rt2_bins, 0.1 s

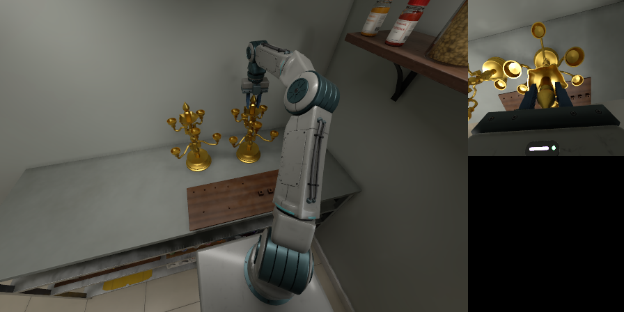R 671 -126 339, 0 1 -100, -12 -99 -1, 37. Base. Camera 0 131 783, 65 -16 -75, -24 -97 0

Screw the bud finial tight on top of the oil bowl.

0 128 128 128 128 129 128 255 128 128 128
